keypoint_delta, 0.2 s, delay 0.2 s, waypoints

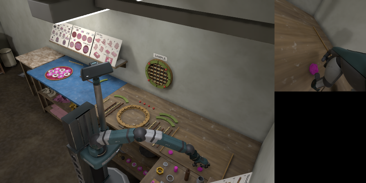R 462 1349 875, 0 100 0, 99 0 -14, 29, tips 16 16 107, 16 78 108, 7 43 74. Base. Camera 1393, -1 59 81, 100 1 0

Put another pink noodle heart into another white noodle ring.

R504534501495501500504501500t499499500i500500500m500500500
